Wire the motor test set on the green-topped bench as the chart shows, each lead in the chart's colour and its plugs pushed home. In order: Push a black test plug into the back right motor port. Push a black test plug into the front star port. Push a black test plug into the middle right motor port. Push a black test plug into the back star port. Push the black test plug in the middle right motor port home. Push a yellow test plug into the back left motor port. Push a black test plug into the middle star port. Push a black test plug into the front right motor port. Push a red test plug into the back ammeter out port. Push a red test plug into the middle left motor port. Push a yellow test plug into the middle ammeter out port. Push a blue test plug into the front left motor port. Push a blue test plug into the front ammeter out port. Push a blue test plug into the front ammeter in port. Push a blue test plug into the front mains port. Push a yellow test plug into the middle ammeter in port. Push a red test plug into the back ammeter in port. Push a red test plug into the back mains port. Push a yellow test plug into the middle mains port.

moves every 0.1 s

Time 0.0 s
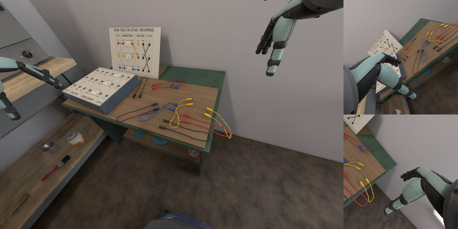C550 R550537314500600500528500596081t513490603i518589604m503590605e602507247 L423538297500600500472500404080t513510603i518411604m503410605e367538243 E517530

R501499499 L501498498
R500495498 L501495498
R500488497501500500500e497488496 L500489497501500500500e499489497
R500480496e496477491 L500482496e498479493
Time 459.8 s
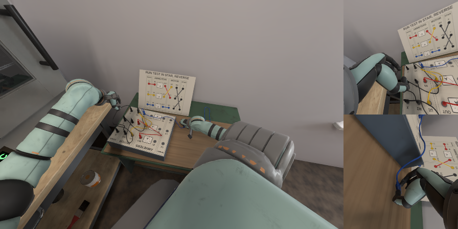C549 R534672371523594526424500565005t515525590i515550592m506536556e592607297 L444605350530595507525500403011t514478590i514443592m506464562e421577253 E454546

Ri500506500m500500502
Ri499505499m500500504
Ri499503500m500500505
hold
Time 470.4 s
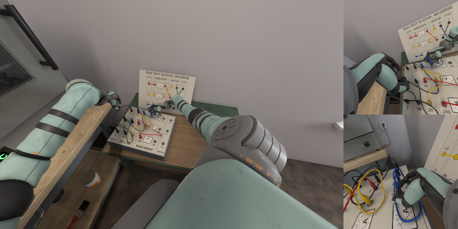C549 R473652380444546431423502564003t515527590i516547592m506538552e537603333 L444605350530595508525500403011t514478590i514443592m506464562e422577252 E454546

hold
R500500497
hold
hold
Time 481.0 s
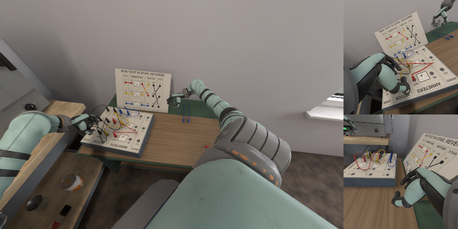C549 R508636383467576444415502553011t514522591i514556592m506536562e573596330 L420618325538593500501500400011t514478590i514443592m506464562e403587229 E454546

L481499498500499500500 B487492495
L483499498 B488492495
L484498498500499501500 B489493495
L485498498 B489493495
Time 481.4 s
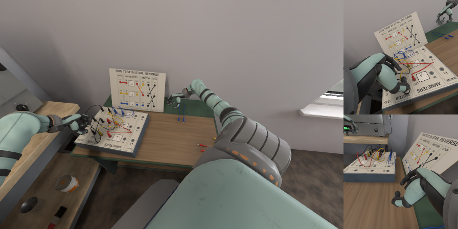C549 R508636383467576444415502553011t514522591i514556592m506536562e572596330 L411618325537593500502500400011t514478590i514443592m506464562e401586229 E454546

L485498498501499500500 B490493496
L487498498 B491494496
L488499498500499500500 B491495496
L489499498 B492495497
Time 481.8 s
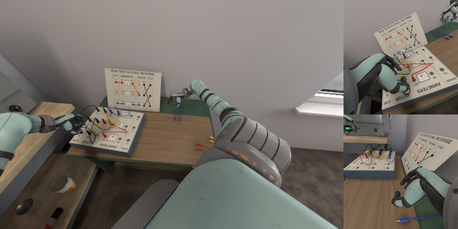C549 R508636383467576444415502553011t514522591i514556592m506536562e572596330 L405618325538593501503500400011t514478590i514443592m506464562e401584229 E454546

L491498498500499500500 B494496498
L493498498 B495497498
L493499498 B495497498
L495499498 B496498498
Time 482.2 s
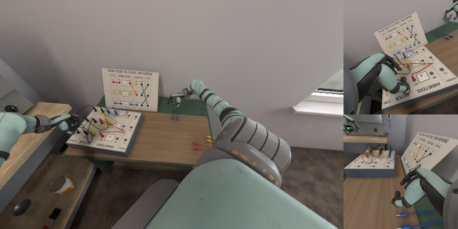C549 R508636383467576444415502553011t514522591i514556592m506536562e572596330 L402618325538593502504500400011t514478590i514443592m506464562e401584229 E454546

L497498498 B498499499
hold
hold
hold
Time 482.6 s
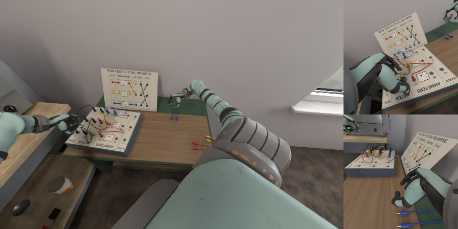C549 R508636383467576444415502553011t514522591i514556592m506536562e572596330 L401618325538593502504500400011t514478590i514443592m506464562e400583229 E454546

hold
hold
R501499498502506499500
R501502499503512498500
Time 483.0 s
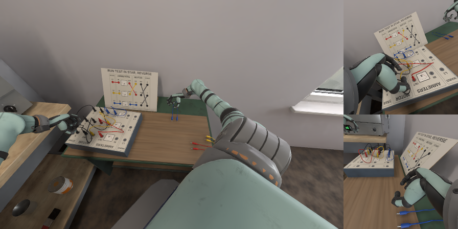C549 R508636383465577446417502556011t514522591i514556592m506536562e574596329 L401617324538593501504500400011t514478590i514443592m506464562e400583229 E454546

R502504499504517496500
R503505498505522495500
R503505498506524495500
R502506499506525494500
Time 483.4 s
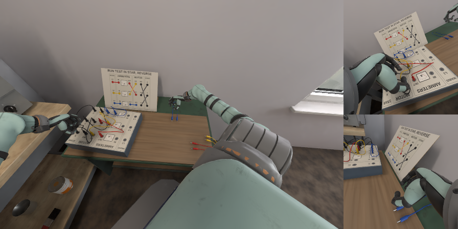C549 R508639384457583464439502579011t514522591i514556592m506536562e583598321 L401617325538593502504500400011t514478590i514443592m506464562e400583229 E454546

R501506499505526493500e513501486
R501506498504525493500e506507487
R501507498503525492500e497515488
R500507499503526492500
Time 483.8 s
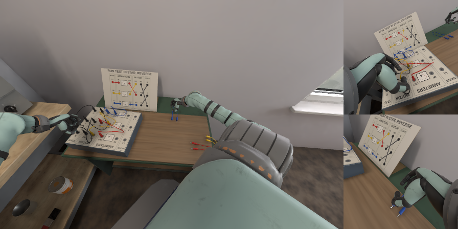C549 R509643384457589486474502597011t514522591i514556592m506536562e586600315 L401618325538593501504500400011t514478590i514443592m506464562e400583230 E454546

R500506500502526492500
R500506500501526491500
R501507500500526490500
R501507501499526491500
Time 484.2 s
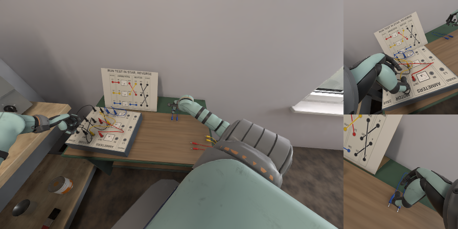C549 R510646386466594503514502599011t514522591i514556592m506536562e577611311 L401617325538593502504500400011t514478590i514443592m506464562e400583230 E454546

R500506501498526491500
R499507500497526491500
R500507500497526491500
R500507500496526491500
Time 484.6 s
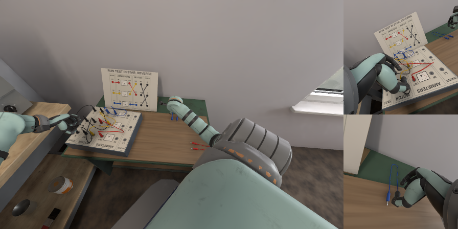C549 R510649387478597510547501588011t514522591i514556592m506536562e560619309 L401617325538593501504500400011t514478590i514443592m506464562e400583230 E454546

R500507500494526492500
R500507501494526492500
R499507501494525493500
R499507500493524494500e458493511
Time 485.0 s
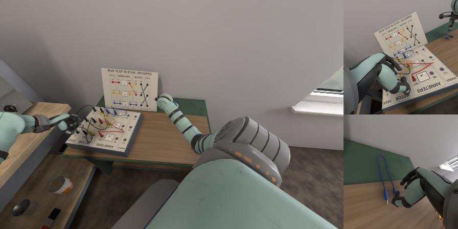C549 R511653388493599508581501559011t514522591i514556592m506536562e540621310 L401617325538593502504500400011t514478590i514443592m506464562e401583229 E454546

R500507499493520495500
R500508500494516496500
R500511501496512497500
R501513501497508498500
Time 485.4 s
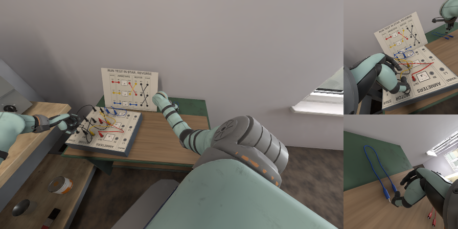C549 R512657389499600501593500537011t514522591i514556592m506536562e528617315 L401617325538593502504500400011t514478590i514443592m506464562e401583229 E454546

R501508500499504500500
R501501499500502500500
hold
hold
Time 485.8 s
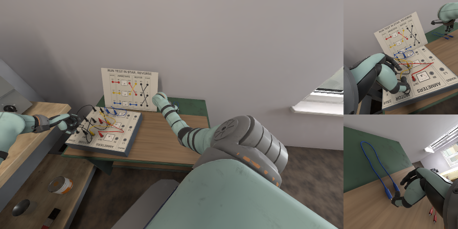C549 R512661389500600499595500531011t514522591i514556592m506536562e527616316 L401617325538593502504500400011t514478590i514443592m506464562e401583229 E454546

R500509499
R500519499
R501523499500501500500
R501522499
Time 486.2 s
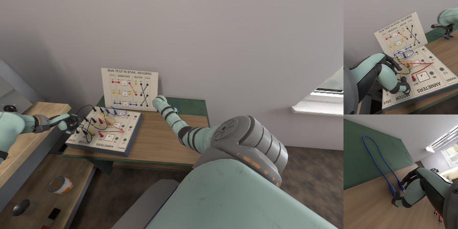C549 R512667389501600499595500531011t514522591i514556592m506536562e527615317 L401617325538593502504500400011t514478590i514443592m506464562e401583229 E454546

R500517499501501501500
R500512498
R501506498
hold
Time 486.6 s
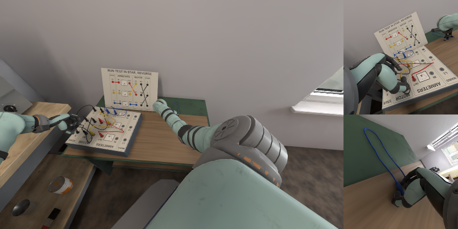C549 R512675389500600500595500530011t514522591i514556591m506536562e527615319 L401617325538593502504500400011t514478590i514443592m506464562e401583230 E454546

hold
hold
Rt500503500i500496501
Rt500504500
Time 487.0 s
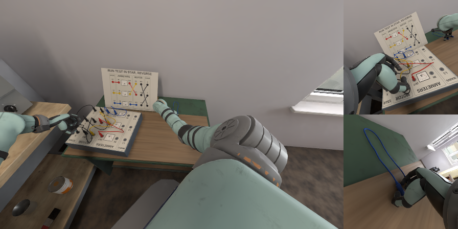C549 R512675389500600500595500530011t514522591i514556591m506536562e527615319 L401617325538593502504500400011t514478590i514443592m506464562e401583230 E454546

Ri500495501
Rt501503500i501495500
Ri501495500
Rt500502500
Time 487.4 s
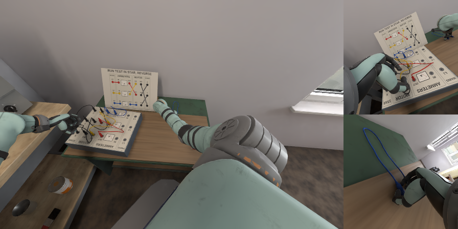C549 R512675390500600500595500530005t515526591i515552591m506536562e526615319 L401617325538593502504500400011t514478590i514443592m506464562e400583230 E454546

Rt500502500i500495500
Rt500498500i499500500
Rt500502498i500496498m500500499
Rt501506497i501493497m500500497
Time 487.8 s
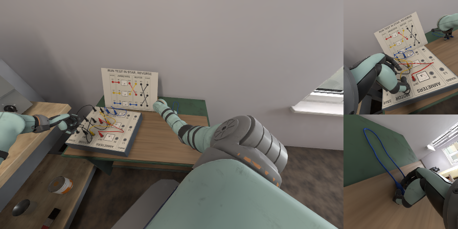C549 R512675389500600500595500530004t514527590i515550591m506536562e527615319 L401617325538593502504500400011t514478590i514443592m506464562e401583230 E454546

Rt501508496i501492496
Rt501507497i501493497m500500497
Rt501508497i501492497m500500497
hold
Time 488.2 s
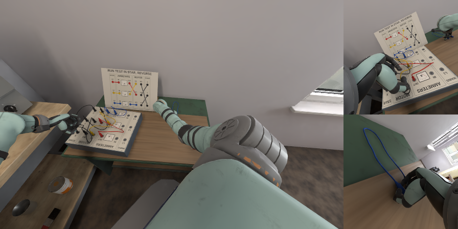C549 R512675389500600500595500530001t515529589i515549590m506536558e527615319 L401617325538593502504500400011t514478590i514443592m506464562e401583230 E454546

Rm500500497
Ri502491497
R499499499m500500497
R498495498499496500500
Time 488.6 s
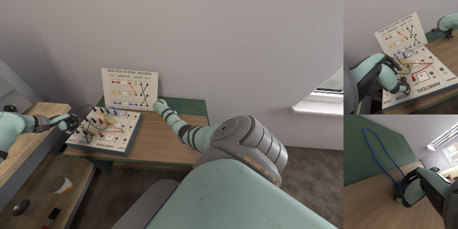C549 R512675389500600500595500530001t515529589i517548591m506536555e526615319 L401617325538593502504500400011t514478590i514443592m506464562e401583230 E454546

R496489497499491500500
R494486495500485500500t501508496i500491495m500501499e514508492
R492488493500479500500
R491491491500475500500
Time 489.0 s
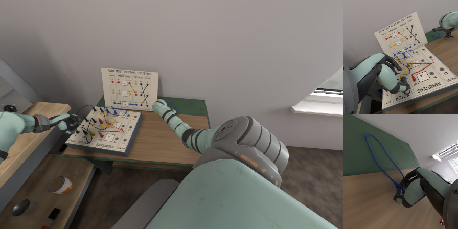C549 R510671388500600499589500546001t514529589i516548591m506537553e533618314 L401617324538593501504500400011t514478590i514443592m506464562e401583229 E454546

R490493491500474501500
R489495492500473501500
R489497493500473500500e527500500
R489497493500473500500e527497503
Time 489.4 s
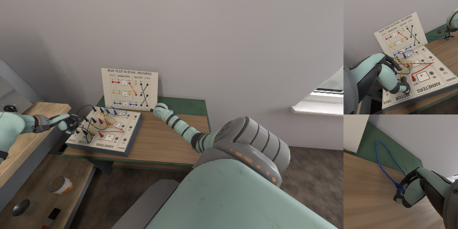C549 R504669384501600500558499581001t514529589i515548591m506537553e544620312 L401617325538593502504500400011t514478590i514443592m506464562e401583230 E454546

R490497492500473501500e526495503
R490497492499473501500e525493505
R490497492499473501500e524492507
R489498492500473501500e522491509
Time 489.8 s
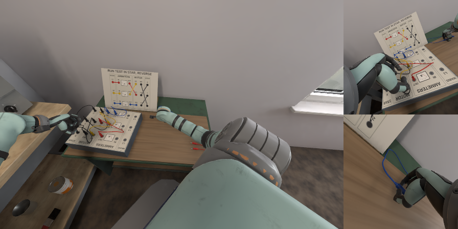C549 R499668381501600500520500598001t514529589i515548591m506537553e555618314 L401618325538593502504500400011t514478590i514443592m506464562e401583230 E454546

R489499493500473501500e520488510
R490500493499473501500e518486511
R490500493500473501500t503508497e516486512
R489500493500473501500e513485514
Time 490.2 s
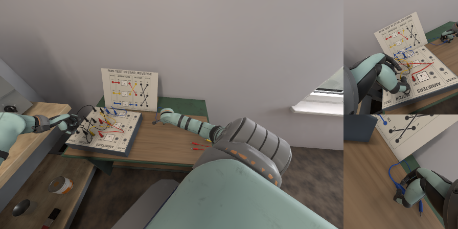C549 R494669378501600500478500598001t514529589i515548591m506537553e563613318 L401618325538593502504500400011t514478590i514443592m506464562e401583230 E454546

R489500493499473501500
R490500494499474501500
R490501494500476501500
R491504495500479501500
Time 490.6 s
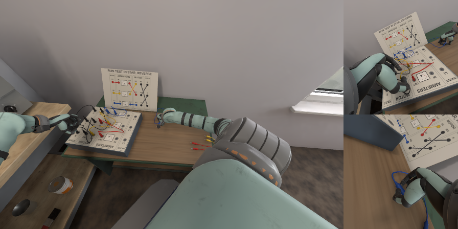C549 R490670375501600500446500584001t516529590i515548591m506537553e567606324 L401618325538593502504500400011t514478590i514443592m506464562e401583229 E454546

R494507496499483501500
R495506496499488501500
R497504497500491501500
R498501498
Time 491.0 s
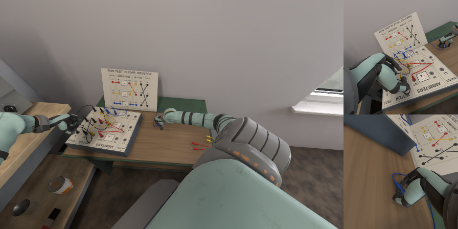C549 R487674373500600500426500568001t516529590i515548591m506537553e566603327 L401618325538593502504500400011t514478590i514443592m506464562e401583229 E454546

R499498499500499500500
hold
hold
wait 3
Rt500505498i501495497
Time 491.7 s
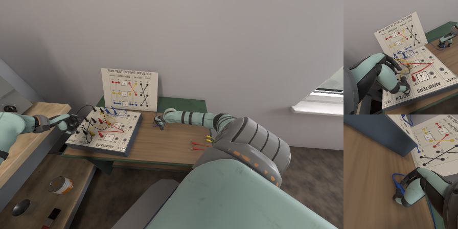C549 R487674373500600500426500567001t516528590i515548591m506537553e566603327 L401618325538593502504500400011t514478590i514443592m506464562e401583229 E454546

Rt500501500i500499500
Rt500499500i500501500
Rt500499500i500501500
Rt500498499i500502499
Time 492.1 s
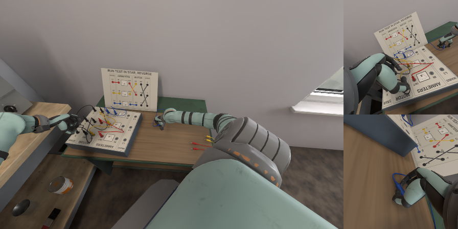C549 R487674373500600500426500567004t516527590i515550592m506537553e566603327 L401618325538593502504500400011t514478590i514443592m506464562e401583229 E454546

Rt500497500i500502499
Rt499494501i499507500m500499503
Rt499495500m500500505
Rt499498500i499504501m500500505
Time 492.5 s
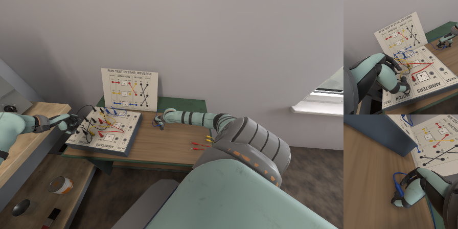C549 R487674373500600500426500567012t515521590i514556591m506537556e566603327 L401618325538593502504500400011t514478590i514443592m506464562e401583229 E454546

Rt499501500i500501500m500500505
Rm500500505
hold
hold
hold
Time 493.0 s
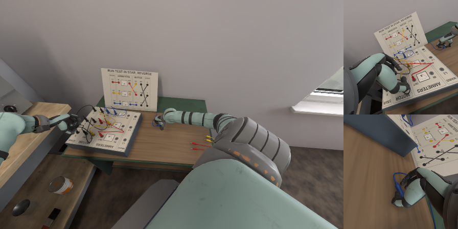C549 R487674373500600500426500567012t514522591i514556591m506537562e566603327 L401618325538593502504500400011t514478590i514443592m506464562e401583229 E454546

R500493499
R500481499501500499500
R500474498504500496500
R498476496510499490500
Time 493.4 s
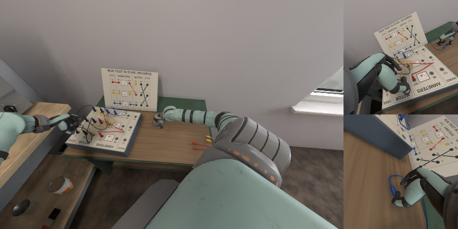C549 R487668373503600502426500567011t514523591i514556591m506537562e568601328 L401618325538593501504500400011t514478590i514443592m506464562e401583229 E454546

R497482496516499485500
R497488496520500483500
R497493496521500482500
R497495496520500482500
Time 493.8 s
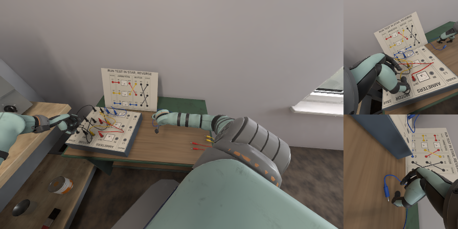C549 R487663373526592529425500566011t514523591i515556591m506537562e563606326 L401618325538593502504500400011t514478590i514443592m506464562e401583230 E454546

R497496496518500483500e478513495
R498497496516501485500e480511496
R498497497514500488500
R498497497510500491500
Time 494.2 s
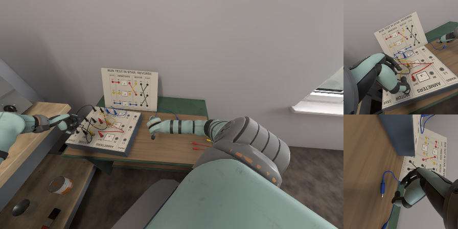C549 R486661372545574550426500567011t514523591i515556591m506537562e556610324 L401617325538593502504500400011t514478590i514443592m506464562e401583229 E454546

R499498497506500494500
R500499498503500497500
hold
hold
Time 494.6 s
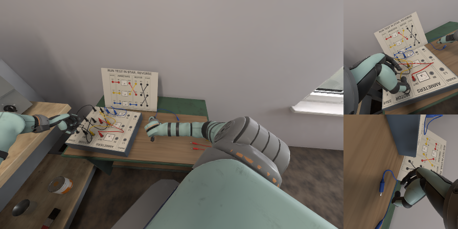C549 R486661372549568554426501567011t514523591i515556591m506537562e554612323 L401617325538593502504500400011t514478590i514443592m506464562e401583229 E454546

R501507500499510501500
R503516502499520502500
R504520501499523502500
R504521500499521503500
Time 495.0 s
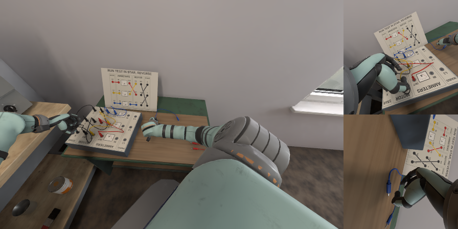C549 R488667373559570540444501583011t514523591i515556591m506537562e545617318 L401617325538593502504500400011t514478590i514443592m506464562e401583229 E454546

R503518499500512502500
R501513499500504501500
R501507499500501500500
hold
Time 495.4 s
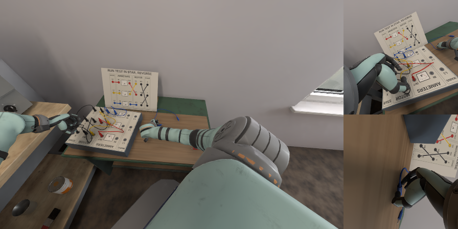C549 R489674373562571532454500589011t514523590i514556591m506537562e540618315 L401617325538593502504500400011t514478590i514443592m506464562e401583230 E454546

hold
hold
Rt501502500i500497500
Rt501504500i500496500
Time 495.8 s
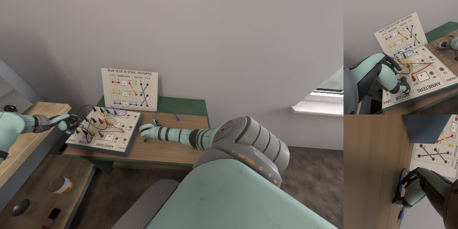C549 R489674373562571533454500589011t513523590i514556591m506537562e540618315 L401617325538593502504500400011t514478590i514443592m506464562e401583230 E454546

hold
Ri501495500
Rt501503500
Ri501495500
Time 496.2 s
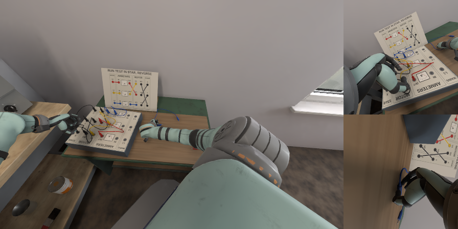C549 R488673373562571533454500589007t514526590i514555592m506537562e540618315 L401617325538593502504500400011t514478590i514443592m506464562e401583230 E454546

Rt501497500i501494500
hold
Rt500497500i501494499
Ri501493499
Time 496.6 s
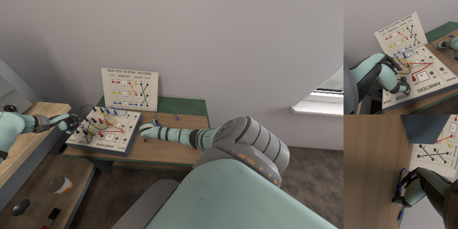C549 R488673373562571533454499589009t515524590i515553593m506537562e540618315 L401617325538593502504500400011t514478590i514443592m506464562e401583230 E454546

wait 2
Ri501493499
hold
Ri501493499
Ri501493499
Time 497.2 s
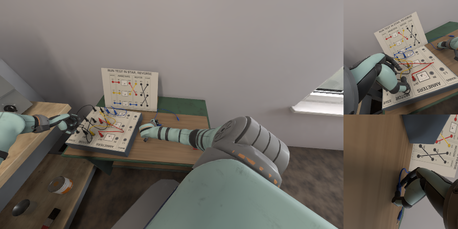C549 R488673373562571533454499589007t514524591i515550593m506537562e540618316 L401617325538593502504500400011t514478590i514443592m506464562e401583230 E454546

hold
Ri501493498
Rt500503499i501495497
Rt501507498i502491495m500500498
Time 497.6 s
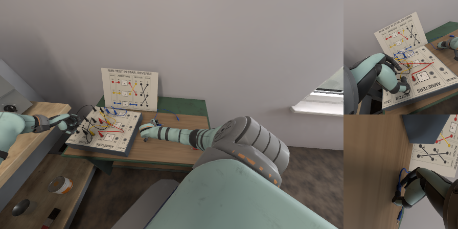C549 R488673373562571533454499589005t514525590i515548592m506537562e540618315 L401617325538593502504500400011t514478590i514443592m506464562e401583230 E454546

Rt501511496i502488493m500500497
Ri502489494
Rm500500497
hold
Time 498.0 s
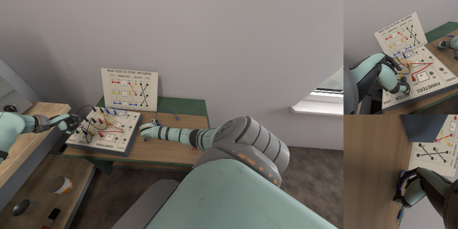C549 R488673374562571533454499589002t514527590i519546592m506537558e540618316 L401617325538593502504500400011t514478590i514443592m506464562e400583230 E454546

Rt502509496i499489494m500500497
hold
hold
Rm500500498
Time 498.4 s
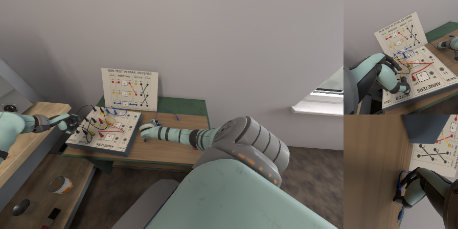C549 R489673373562571533454500589003t514526590i515547592m506537556e540618316 L401617325538593502504500400011t514478590i514443592m506464562e401583230 E454546

hold
hold
Rt501510495m500500498
hold
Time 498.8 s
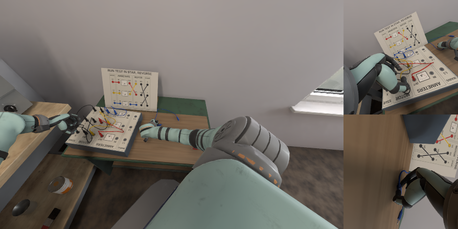C549 R488673373562571533454500589002t514527590i516546592m506537554e540618315 L401617325538593502504500400011t514478590i514443592m506464562e401583230 E454546

hold
hold
hold
hold
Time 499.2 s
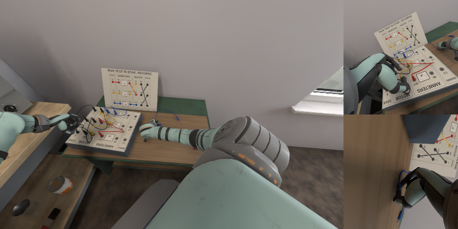C549 R488673373562571533454500589002t514527590i516546592m506537553e540618315 L401617325538593502504500400011t514478590i514443592m506464562e401583230 E454546

hold
hold
hold
Rt500509496m500501500
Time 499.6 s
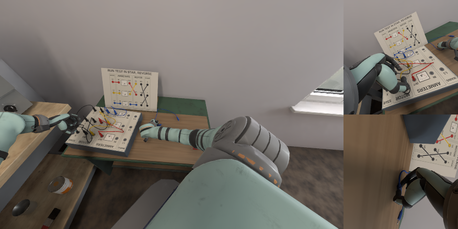C549 R488673373562571533454500589002t514527590i516546592m506537553e540618315 L401617325538593502504500400011t514478590i514443592m506464562e401583230 E454546

hold
hold
hold
hold
